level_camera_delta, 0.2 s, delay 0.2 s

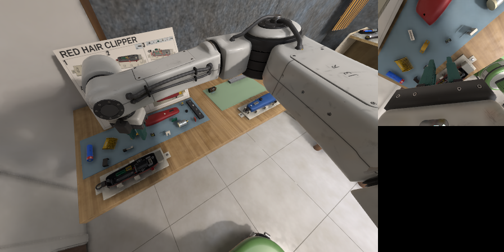R -178 385 237, 0 100 0, 100 0 -9, 29. Base. Head -28 54. Camera 1306, 0 81 58, 100 0 0

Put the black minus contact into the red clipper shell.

R529524545500467500500 B500500500
